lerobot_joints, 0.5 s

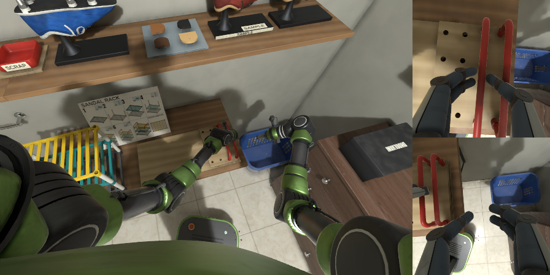R joints 13 16 77 46 -99 49, 607 -222 167, 39 17 -90, 40 -92 0, 28, tips 0 -23 146, 12 22 146, -12 22 147. L joints -27 16 63 15 -35 123, 611 -15 85, 39 17 -91, 41 -91 0, 17, tips 0 17 145, 12 -16 146, -12 -17 146. Torso joints 816. Base. Camera 94 16 985, 49 7 -87, 15 -99 0
{"right_j1.pos": 13.1, "right_j2.pos": 15.8, "right_j3.pos": 77.1, "right_j4.pos": 46.3, "right_j5.pos": -99.3, "right_j6.pos": 49.1, "right_grip.pos": 22, "right_thumb_x.pos": 0.0, "right_thumb_y.pos": -22.6, "right_thumb_z.pos": 145.8, "right_index_x.pos": 11.5, "right_index_y.pos": 22.0, "right_index_z.pos": 146.3, "right_middle_x.pos": -11.5, "right_middle_y.pos": 22.2, "right_middle_z.pos": 146.8, "left_j1.pos": -27.2, "left_j2.pos": 16.0, "left_j3.pos": 63.2, "left_j4.pos": 14.9, "left_j5.pos": -34.9, "left_j6.pos": 123.1, "left_grip.pos": 13, "left_thumb_x.pos": 0.0, "left_thumb_y.pos": 17.1, "left_thumb_z.pos": 145.1, "left_index_x.pos": 11.5, "left_index_y.pos": -16.0, "left_index_z.pos": 146.3, "left_middle_x.pos": -11.5, "left_middle_y.pos": -17.1, "left_middle_z.pos": 146.3, "t1.pos": 815.8, "forward.pos": 0.0, "left.pos": 0.0, "turn_left.pos": 0.0}

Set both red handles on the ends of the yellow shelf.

{"right_j1.pos": 13.1, "right_j2.pos": 15.8, "right_j3.pos": 77.1, "right_j4.pos": 46.3, "right_j5.pos": -99.3, "right_j6.pos": 49.1, "right_grip.pos": 22, "right_thumb_x.pos": 0.0, "right_thumb_y.pos": -22.9, "right_thumb_z.pos": 145.9, "right_index_x.pos": 11.5, "right_index_y.pos": 21.7, "right_index_z.pos": 147.1, "right_middle_x.pos": -11.5, "right_middle_y.pos": 22.4, "right_middle_z.pos": 147.0, "left_j1.pos": -27.2, "left_j2.pos": 15.9, "left_j3.pos": 63.6, "left_j4.pos": 14.8, "left_j5.pos": -35.1, "left_j6.pos": 123.3, "left_grip.pos": 0, "left_thumb_x.pos": 0.0, "left_thumb_y.pos": 3.8, "left_thumb_z.pos": 140.7, "left_index_x.pos": 11.5, "left_index_y.pos": -5.2, "left_index_z.pos": 143.1, "left_middle_x.pos": -11.5, "left_middle_y.pos": -7.1, "left_middle_z.pos": 143.6, "t1.pos": 815.8, "forward.pos": 0.0, "left.pos": 0.0, "turn_left.pos": 0.0}
